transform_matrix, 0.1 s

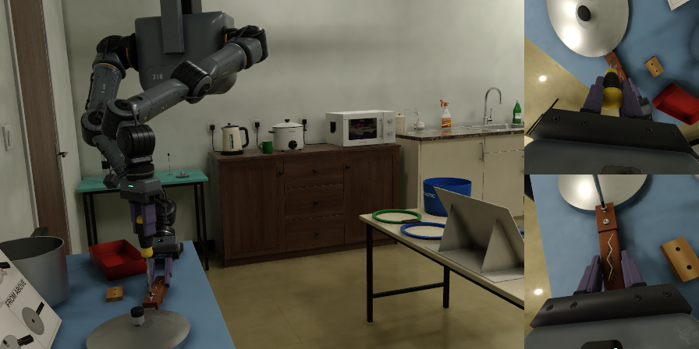R 525 75 35, 69 17 -71, 23 -97 0, 34. L 626 98 210, -1 0 -100, -45 -89 0, 29. Base. Camera 1608 592 513, -96 -20 -17, -20 98 -4
right matrix: 0.688 0.233 0.687 0.525 0.164 -0.973 0.165 0.075 0.707 -0.001 -0.708 0.035; gripper: 0.034
left matrix: 0.894 -0.449 -0.005 0.626 -0.449 -0.894 0.001 0.098 -0.005 0.001 -1.000 0.210; gripper: 0.029
base: 0.000 0.000 0.000

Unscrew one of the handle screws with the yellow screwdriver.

right matrix: 0.688 0.237 0.686 0.525 0.166 -0.972 0.168 0.075 0.707 -0.002 -0.708 0.035; gripper: 0.000
left matrix: 0.601 -0.799 -0.003 0.625 -0.799 -0.601 -0.003 0.099 0.001 0.004 -1.000 0.224; gripper: 0.000
